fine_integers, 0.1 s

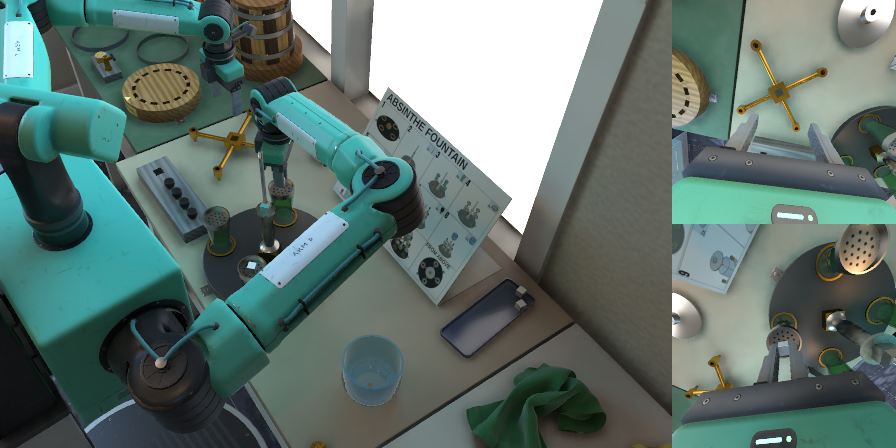R 512 146 144, 0 0 -100, -76 -65 0, 15. L 545 399 171, 0 0 -100, 0 -100 0, 74. Base. Camera -41 -707 1174, 42 50 -76, 78 -63 1
51196,14614,14388,28533,-13108,44,1508,54466,39930,17119,31416,-59,26,7381,0,0,0

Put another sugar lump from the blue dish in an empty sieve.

51229,14595,13301,28532,-13107,49,1298,54482,39911,17108,31430,-59,19,7381,3,13,1
